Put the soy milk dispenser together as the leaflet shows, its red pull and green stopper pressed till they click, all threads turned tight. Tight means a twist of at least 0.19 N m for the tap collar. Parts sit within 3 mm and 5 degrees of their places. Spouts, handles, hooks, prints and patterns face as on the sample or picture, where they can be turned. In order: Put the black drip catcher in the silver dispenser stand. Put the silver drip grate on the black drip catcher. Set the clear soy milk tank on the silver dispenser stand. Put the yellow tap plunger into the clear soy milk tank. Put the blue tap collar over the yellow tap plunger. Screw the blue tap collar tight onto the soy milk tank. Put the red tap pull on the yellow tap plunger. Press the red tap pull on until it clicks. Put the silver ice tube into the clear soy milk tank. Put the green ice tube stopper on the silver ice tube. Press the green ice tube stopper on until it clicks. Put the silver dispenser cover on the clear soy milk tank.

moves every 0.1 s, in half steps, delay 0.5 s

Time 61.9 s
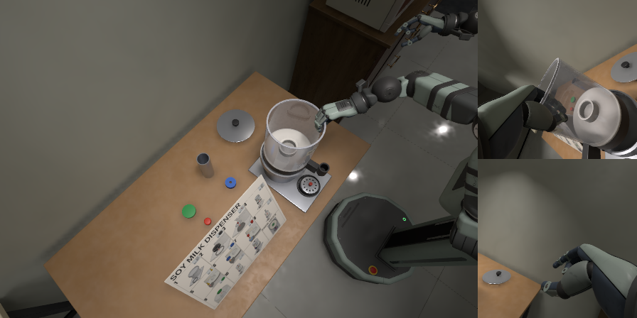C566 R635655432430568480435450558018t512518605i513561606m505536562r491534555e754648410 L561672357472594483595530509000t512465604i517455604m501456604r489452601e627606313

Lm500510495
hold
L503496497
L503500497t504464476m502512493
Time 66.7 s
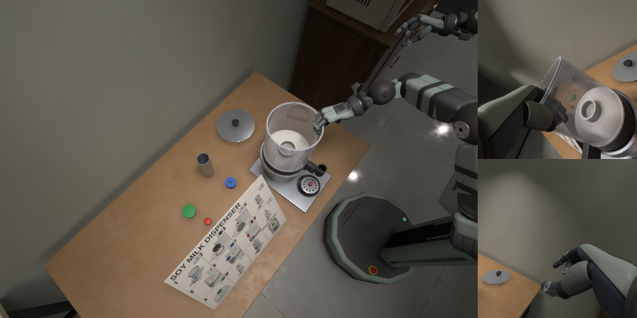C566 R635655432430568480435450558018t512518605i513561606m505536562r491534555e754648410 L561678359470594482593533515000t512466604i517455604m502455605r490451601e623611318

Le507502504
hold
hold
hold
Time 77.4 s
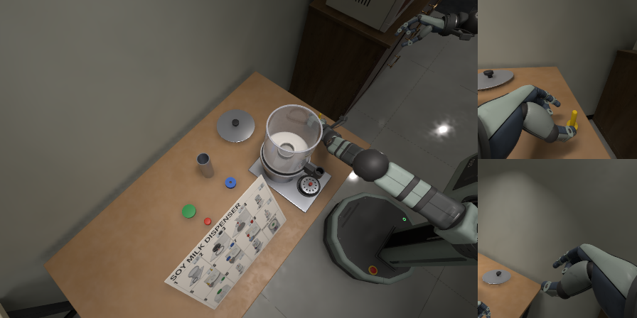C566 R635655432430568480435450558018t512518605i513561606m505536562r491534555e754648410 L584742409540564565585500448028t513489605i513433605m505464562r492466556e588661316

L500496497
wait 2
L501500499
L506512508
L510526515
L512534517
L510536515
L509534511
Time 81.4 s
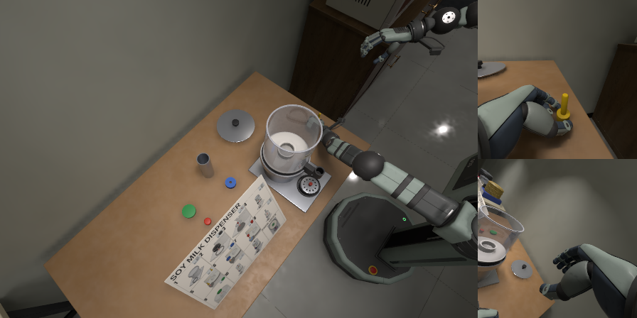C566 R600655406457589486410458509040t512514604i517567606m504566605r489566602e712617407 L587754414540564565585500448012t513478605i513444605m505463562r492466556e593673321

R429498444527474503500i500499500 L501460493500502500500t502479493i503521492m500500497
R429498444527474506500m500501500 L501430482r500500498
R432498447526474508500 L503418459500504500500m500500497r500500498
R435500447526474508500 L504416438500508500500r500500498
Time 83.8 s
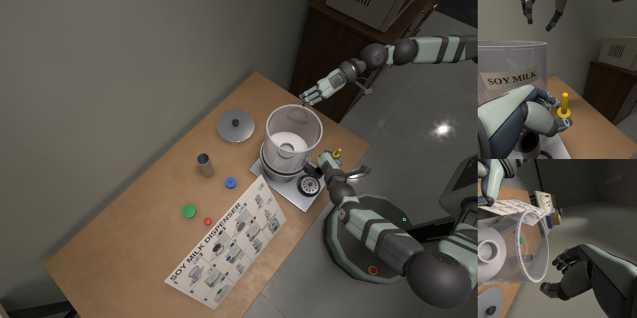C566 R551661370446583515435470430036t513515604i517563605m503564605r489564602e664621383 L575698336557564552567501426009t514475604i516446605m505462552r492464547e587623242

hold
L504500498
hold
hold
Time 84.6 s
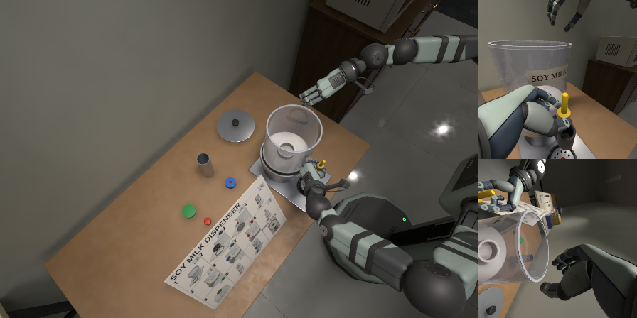C566 R551661370446583515435470430036t513515604i517563605m503564605r489564602e664621383 L563699330560564547562500422009t514475604i516446605m505462552r492464547e584627242

hold
R506498500 L506498503
R507498501
R506498503
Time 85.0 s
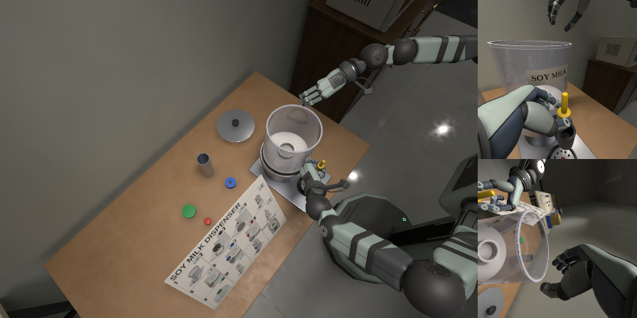C566 R551661370446583515435470430036t513515604i517563605m503564605r489564602e664621383 L563699331560564547562500422009t516475605i516445605m505462552r492464547e584627242

hold
hold
R511520491t500501500i500499500r500499500
R519542482t500504500i500496500m500497501r500495500e505508515
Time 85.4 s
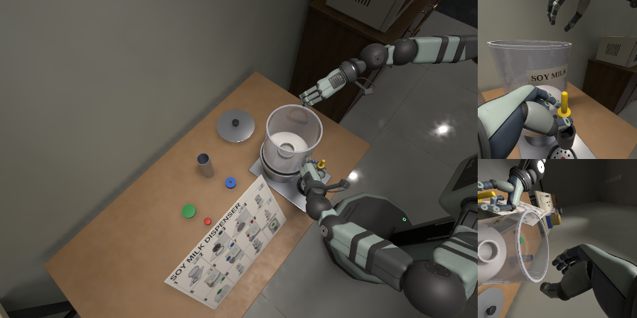C566 R551661370446583515435470430036t513515604i517563605m503564605r489564602e664621383 L564699331560564547562500422009t516475605i516445605m505462552r492464547e584627243

R518550487t500505500i500495500m500496501r500495500
R513552493500498500500t500505500i500495500m500495500r500495500
R507550496t500504500i500495500m500494500r500495500
R503542497t500504500i500495500m500494500r500495500 L503498500
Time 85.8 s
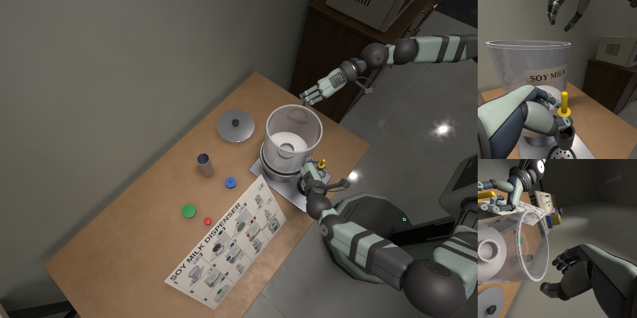C566 R551662370446583515435470430036t513515604i517563605m503564605r489564602e665621383 L564699331560564547562500422009t516475605i516445605m505462552r492464547e584627243

R503526500t500504500i500495500m500495500r500495500
Rt500504500i500495500m500494500r500494500
Rt500504500i500495500m500494500r500495500
R504498498t500505500i500494500m500494500r500494500
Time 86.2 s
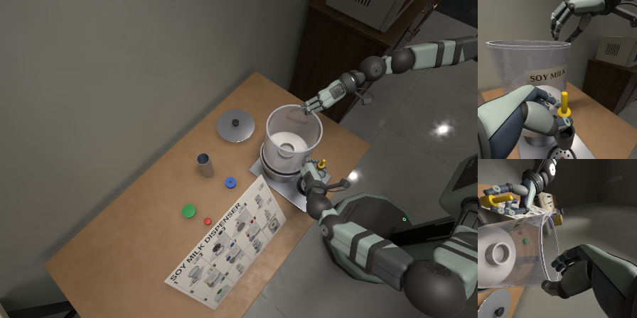C566 R554673367446583515435470430026t513520605i517558605m503559605r489559602e665624386 L564699331560564547562500422009t516475605i516445605m505462552r492464547e584627243

Rt500505500i500494500m500494500r500494500
R503500500t500505500i500494500m500494500r500494500
Rt500500499i500494500m500494500r500499499
Rt501510497i500495498m500498499r500496498
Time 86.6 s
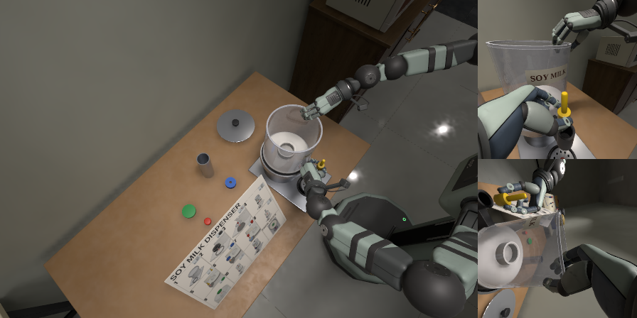C566 R554678367446583515436470430015t513525605i517552606m503552606r489552602e664625387 L564699331560564547562500422009t516475605i516445605m505462552r492464547e584627243

R501502501t503526489i499487493m500495496r501494498
Rt505538478i499481488m501491493r501493497 Lt501479492
Rt506540474i500482487m501490493r501492497
R503500500t507539475i500481488m501489493r501491496
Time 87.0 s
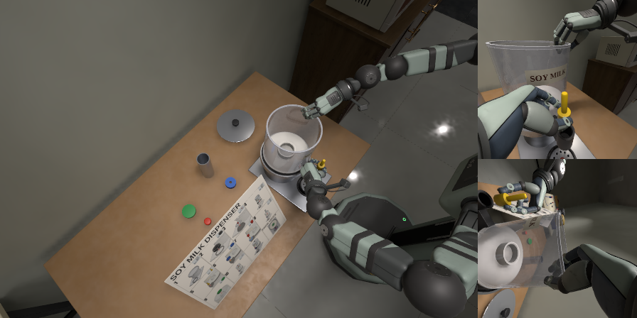C566 R554678367446583515436470430005t513527605i517545606m503545606r489548603e664625387 L564699331560564547562500422009t516475605i516445605m505462552r492464547e584627243

Rt507538476
R501500499i499481489r502490495
Rm503488494
hold
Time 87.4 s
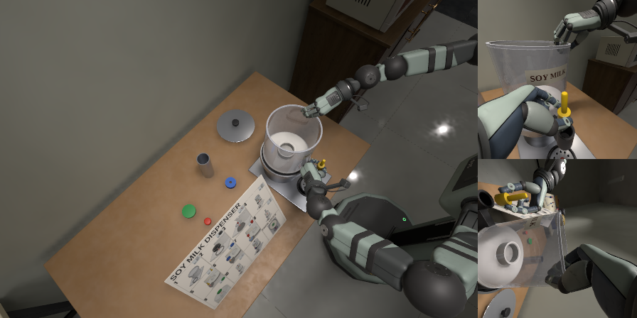C566 R554678367446583515436471429000t512531604i516540604m505543604r489548603e664625387 L564699331560564547562500422009t516475605i516445605m505462552r492464547e584627243

hold
hold
hold
hold
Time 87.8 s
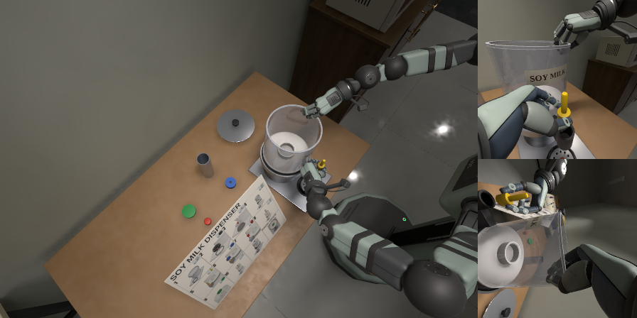C566 R554678367446583515436471429000t512531604i517540604m501544604r489548602e664625387 L564699331560564547562500422009t515475604i516445605m505462552r492464547e584627243

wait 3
L503500500
L504504498500500503500
L507508498
L507508498499500501500
L506508497499500501500
L506508497499500504500
L506508497
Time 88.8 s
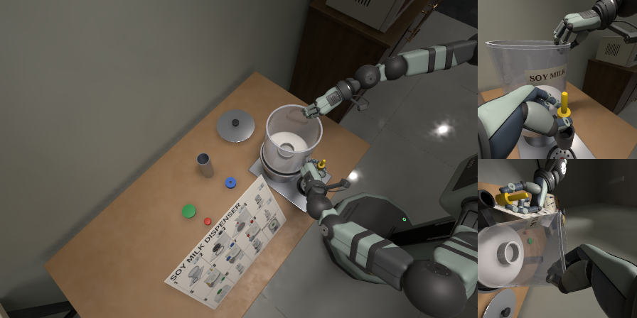C566 R554678367446583515436471429000t512531604i517540604m503544605r490548602e664625387 L564699331560565547562500422009t515475604i516445605m505462552r492464547e584627243

L507508498499500501500
L506508500499500501500
Ri499482490m502488493r501491496 L504508498
L504508498499500501500
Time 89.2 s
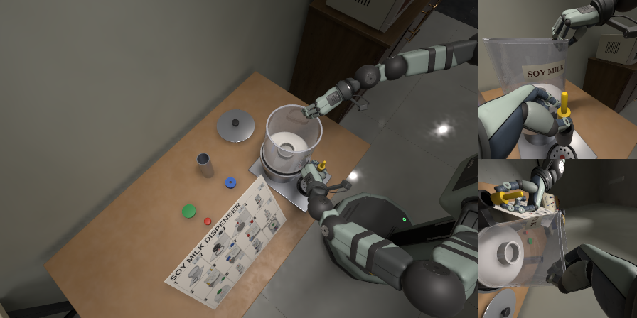C566 R554678367446583515436471429000t512531604i517540604m503544605r490548602e664625387 L565701330558566547562501422009t515475604i516445605m505462552r492464547e584627243

L503508500
L501508501
L501508499
L501510499
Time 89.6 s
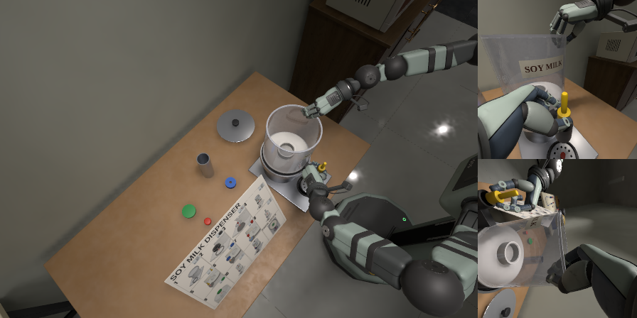C566 R554678367446583515436471429000t512531604i517540604m502544605r490548602e664625387 L566704330558567546562501421009t515475604i516445605m505462552r492464547e584627243

L503510500
L503506500
L503504500
hold
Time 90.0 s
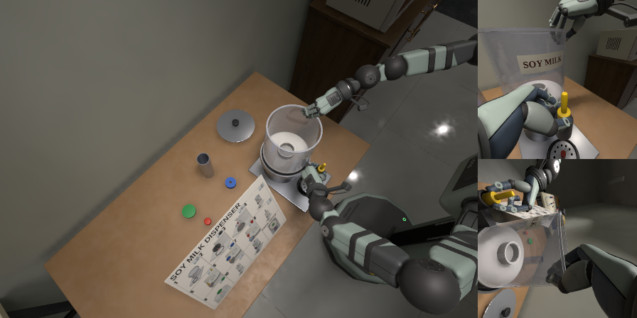C566 R554678367446583515436471429000t512531604i517540604m502544605r489548602e664625387 L566706330558568546562501421009t515475604i516445605m505462552r492464547e583628244

hold
L503498500
hold
Lt500480493
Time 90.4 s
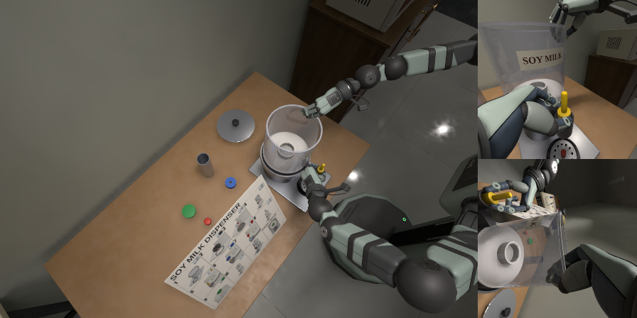C566 R554678367446583515436471429000t512531604i517540604m502544605r489548602e664625387 L566707330557568546562501421009t517475604i516445605m505462552r492464547e582629244

hold
L503500500t500488496i500514495
L503504500t500498499i500502499
Lt500501500i500499500
hold
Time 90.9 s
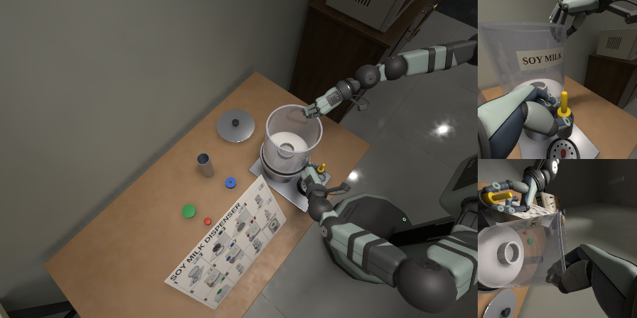C566 R554678367446583515436471429000t512531604i517540604m502544605r489548602e664625387 L566707330558568546562501421009t516475604i516445605m505462552r492464547e582629244

Lt499501500i500499500
hold
Lt499505500i501497500
L503502500t497511500i500492500m500501504r500501503
Lt495514500i498491500m500500505r500501504
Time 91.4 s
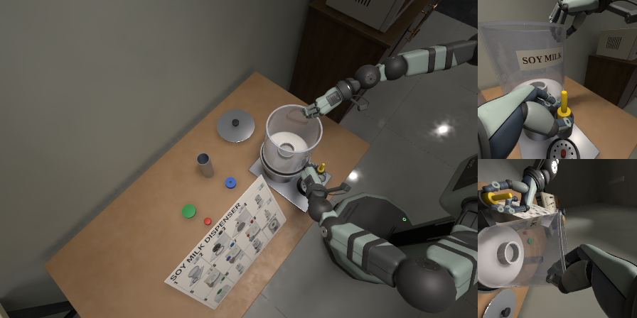C566 R554678367446583515436471429000t512531604i517540604m502544605r489548602e664625387 L566707330558568546562501421011t518476604i515443606m505462552r492464547e582629244

Lt496507500i497494500m500500505r500501504
Lt498502500i498499500m500500505r500501505
Lt499499500i499501500m500501504r500501504
Lm500501504r500501504
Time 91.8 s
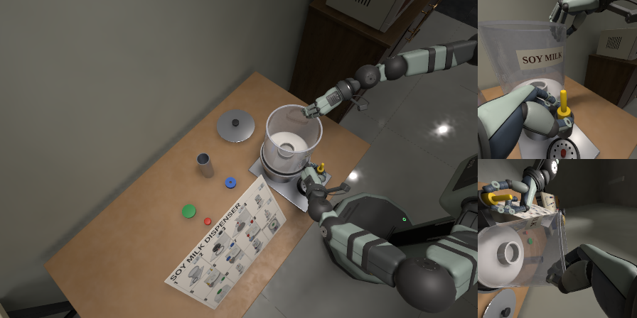C566 R554678367446583515436471429000t512531604i517540604m502544605r489548602e664625387 L566708330558568546562500421017t517481604i516439606m505462553r492464547e582629244

Rt509538476i499483490m502487492r501490495 Lr500500502
Lt500499500
hold
Rm500488493
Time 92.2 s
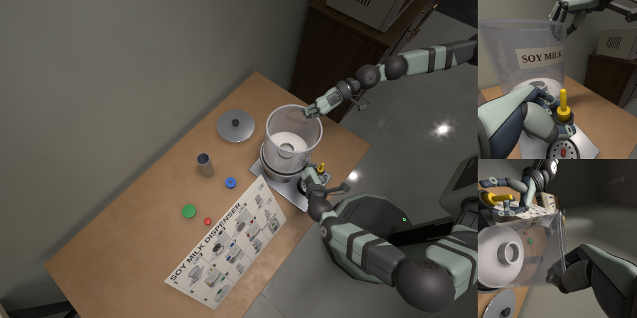C566 R554678367446583515436471429000t512531604i517540604m502544605r489548602e664625387 L566708330558568546562501421026t513488604i513434606m505463560r492466553e582629244

hold
L497486494
Rm499489494r501490495 L483458484
L478440471500502503500
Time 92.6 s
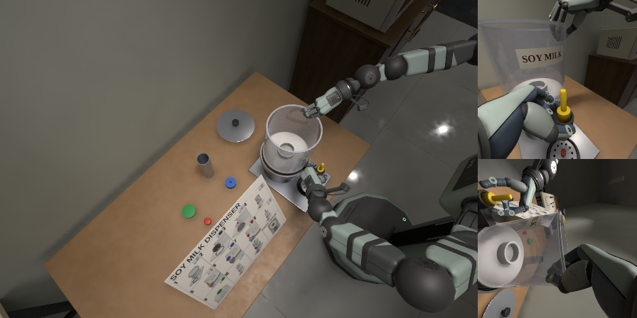C566 R554678367446583515436471429000t513531604i517540604m504543604r489548602e664625387 L566708330558568546562501421025t513487604i513435606m505464562r492466555e582629244

L492446462500510511500
Ri499484490m502488492 L509462459499516521500
L521474460499520524500
L530482465501522525500e527464501
L535488475502520527500e523460516
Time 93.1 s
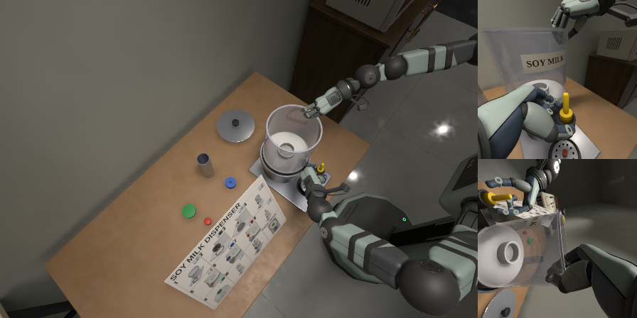C566 R554678367446583515436471429000t512531604i517540604m503543605r489548602e664625387 L562700327557568546562501421025t513487604i513435606m505464562r492466555e586626241

L535490486502520527500e519462526
L533494500504520525500e511470535
L529498508506520525500e504476539
L526498508508520527500e503480538
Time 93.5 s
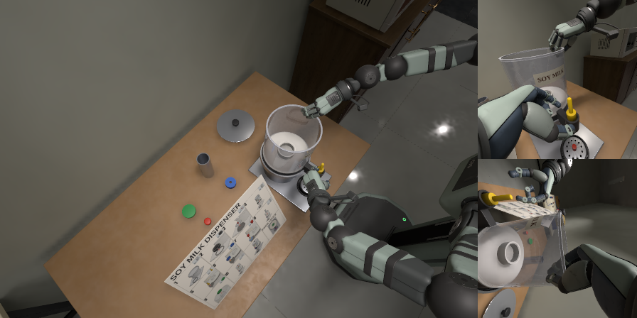C566 R554678367446583515436471429000t512531604i517540604m503543604r488548602e664625387 L565694319552576539551509414025t513487604i513435606m505464562r492466555e592618238

L526498505508518524500e504482534
L524500506508514521500e501488534
L519500509508512518500e497492533
L513500510506508511500e494496530
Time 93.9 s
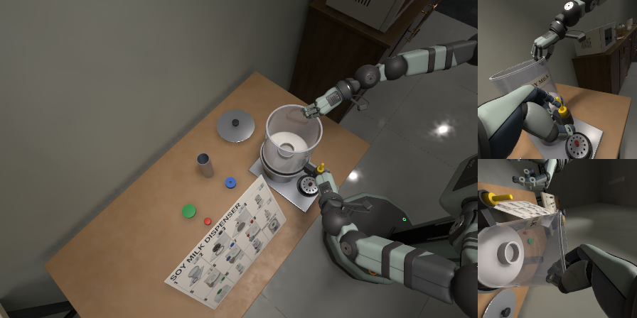C566 R554678367446583515436471429000t512531604i517540604m503543604r488548602e664625387 L571693317541585534534520408025t513487604i513435606m505464562r492466555e596611245

L509500508504504507500e494500521
hold
hold
hold
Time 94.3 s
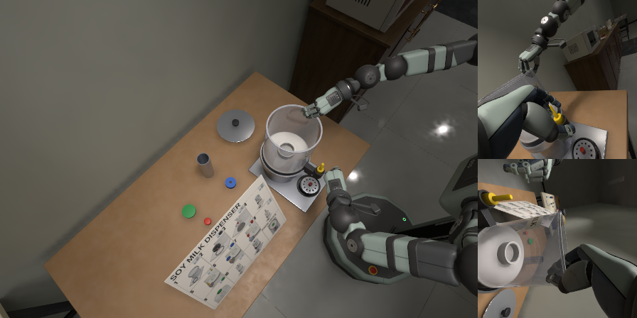C566 R554678367446583515436471429000t512531604i517540604m503543604r488548602e664625387 L576693318530589535518531406025t513487604i513435606m505464562r492466555e597607252

Ri499484492
hold
Lt508496501i500493500m500500503
Lt530481497i501478497m499495520r500501511
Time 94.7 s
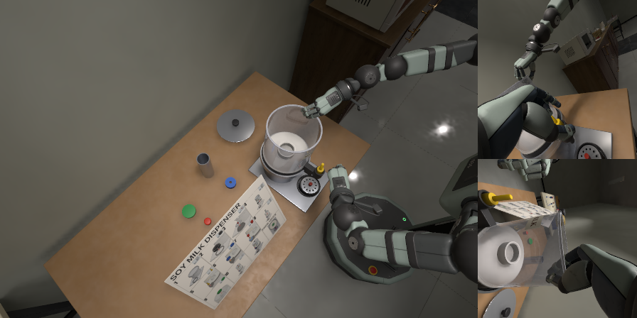C566 R554678367446583515436471429000t512531604i517540604m503543604r488548602e664625387 L577693320527589536513534407025t513487604i513435606m505464562r492466555e596607254

Lt543463485i505460489m498464542r498486536
Lt536448470i508456479m499420528r495445543
Lt507444462i505472483m502415502r494418519
Lt490458470i505486488m499442481r496430494
Lt491479483i503493493
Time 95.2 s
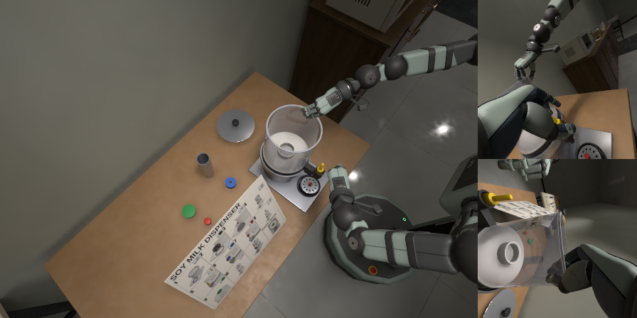C566 R554678367446583515436471429000t512531604i517540604m503543604r488548602e664625387 L577693320527589536514534407024t524482605i513427605m504464568r492467558e596607254

Lt494493494i502495495m499493493r500489491
Lt495498500r500493493
L504500501500502500500t496498500m500499499
L509506503499506499500e493508496
